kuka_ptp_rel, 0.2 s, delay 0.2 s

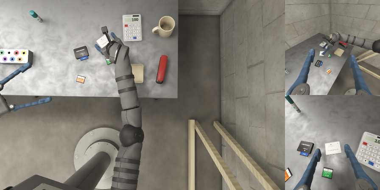R joints 70 -4 -51 35 -136 70 -48, 774 87 65, 35 50 -79, 82 -57 0, 86. L joints 47 63 -15 141 -128 81 -4, 476 185 363, 70 -56 -44, -67 -73 -14, 124. Camera 489 -200 1102, 8 2 -100, 31 -95 0

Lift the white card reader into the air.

R: PTP_REL {A1 -0.78, A2 -0.67, A3 0.62, A4 -2.11, A5 0.96, A6 -1.82, A7 -1.39}
